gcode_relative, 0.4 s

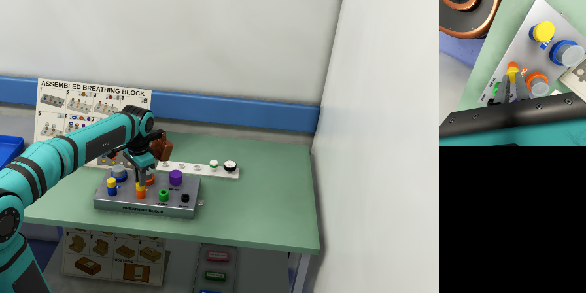R 434 -236 913, 1 -1 -100, 87 50 0, 13. Base. Camera -713 -251 1845, 80 -17 -57, -16 -99 5

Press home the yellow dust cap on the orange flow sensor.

G91 G1 X3.2 Y-3.7 Z32.9
